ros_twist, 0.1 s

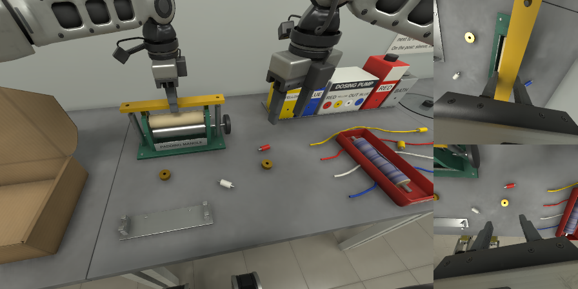R 397 -199 186, 0 0 -100, 29 -96 0, 57. L 532 47 147, -1 0 -100, 100 3 -1, 32. Base. Head -8 46. Camera 120 -11 403, 69 -10 -72, -14 -99 0

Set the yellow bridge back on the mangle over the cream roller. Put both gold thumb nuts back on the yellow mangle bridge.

right_twist: {linear: {x: 0.000, y: 0.000, z: 0.000}, angular: {x: 0.00, y: 0.00, z: 0.00}}
right_gripper: {position: 0.057}
left_twist: {linear: {x: 0.000, y: -0.001, z: -0.076}, angular: {x: 0.00, y: 0.00, z: 0.00}}
left_gripper: {position: 0.016}
cmd_vel: {linear: {x: 0.000, y: 0.000}, angular: {z: 0.00}}
head: {pan: 0.00, tilt: 0.00}
